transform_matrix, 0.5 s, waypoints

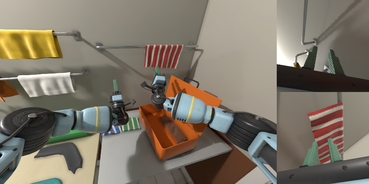R 750 -162 1191, 87 -11 48, -49 -8 87, 26. L 714 89 1131, 73 13 67, 66 12 -74, 28. Base. Head -4 29. Camera 200 -7 1348, 87 -7 -48, -8 -100 0
right matrix: 0.059 -0.488 0.871 0.750 0.991 -0.079 -0.111 -0.162 0.123 0.869 0.478 1.191; gripper: 0.026
left matrix: 0.183 0.661 0.727 0.714 -0.983 0.124 0.134 0.089 -0.002 -0.740 0.673 1.131; gripper: 0.028
base: 0.000 0.000 0.000
head: -0.079 0.501

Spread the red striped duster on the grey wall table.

right matrix: 0.063 -0.688 0.723 0.774 0.978 -0.103 -0.183 -0.192 0.201 0.718 0.667 1.147; gripper: 0.029
left matrix: 0.183 0.662 0.727 0.714 -0.983 0.124 0.134 0.089 -0.002 -0.739 0.673 1.131
